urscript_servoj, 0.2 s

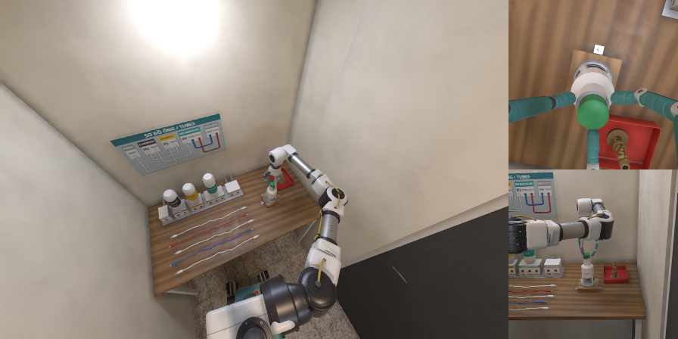R joints 76 46 -76 67 -101 90 -152, 632 -313 222, 0 0 -100, 99 -15 0, 48, tips 0 -31 199, 26 15 199, -27 15 199. Torso joints 513. Base. Camera 50 -30 1211, 59 -15 -79, -26 -97 0
servoj([1.3298, 0.8051, -1.3188, 1.1631, -1.7582, 1.5696, -2.6538])
rq_move(185)
set_thumb([0.000, -0.031, 0.199])
set_index([0.026, 0.015, 0.199])
set_middle([-0.027, 0.015, 0.199])
set_torso([0.513])
set_base([0.000, 0.000, 0.0000])

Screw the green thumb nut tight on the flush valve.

servoj([1.3339, 0.8060, -1.3268, 1.1627, -1.7518, 1.5672, -2.8847])
rq_move(214)
set_thumb([0.000, -0.020, 0.198])
set_index([0.016, 0.009, 0.198])
set_middle([-0.016, 0.009, 0.198])
